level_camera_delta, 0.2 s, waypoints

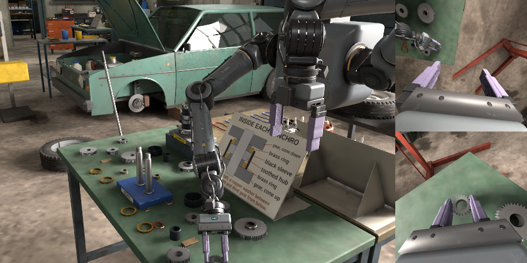R 61 700 888, 5 67 -74, -100 1 -6, 41. L 208 286 764, 0 100 0, 56 0 -83, 94. Base. Camera 732, 0 34 94, 100 -1 0

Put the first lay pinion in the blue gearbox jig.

R498478502500500501490 L500500500 B500500500
